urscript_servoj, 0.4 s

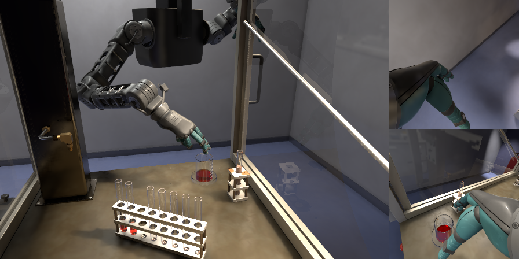R joints 15 48 -9 95 75 -64 5, 559 -331 139, -9 46 -89, 98 19 0, 96, tips 15 -12 123, 24 106 124, 6 106 126, -10 40 68. L joints 145 43 -107 131 107 -100 128, 364 148 445, 1 -12 -99, -67 -74 9, 96, tips 15 12 123, 21 -106 124, 4 -106 125, -13 -107 122. Torso joints 434. Camera 1180 -842 501, -71 60 -36, 64 77 0
servoj([0.2677, 0.8337, -0.1496, 1.6494, 1.3086, -1.1213, 0.0817]) # right
rq_move(0) # right
set_thumb([0.015, -0.012, 0.123]) # right
set_index([0.024, 0.106, 0.124]) # right
set_middle([0.006, 0.106, 0.126]) # right
set_ring([-0.010, 0.040, 0.068]) # right
servoj([2.5350, 0.7425, -1.8618, 2.2811, 1.8595, -1.7368, 2.2367]) # left
rq_move(0) # left
set_thumb([0.015, 0.012, 0.123]) # left
set_index([0.021, -0.106, 0.124]) # left
set_middle([0.004, -0.106, 0.125]) # left
set_ring([-0.013, -0.107, 0.122]) # left
set_torso([0.434])

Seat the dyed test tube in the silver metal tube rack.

servoj([0.3457, 0.8203, -0.1958, 1.6359, 1.2423, -1.1412, 0.1479]) # right
rq_move(52) # right
set_thumb([0.015, 0.004, 0.125]) # right
set_index([0.024, 0.092, 0.125]) # right
set_middle([0.006, 0.094, 0.125]) # right
set_ring([-0.010, 0.040, 0.067]) # right
servoj([2.5349, 0.7427, -1.8622, 2.2802, 1.8585, -1.7369, 2.2357]) # left
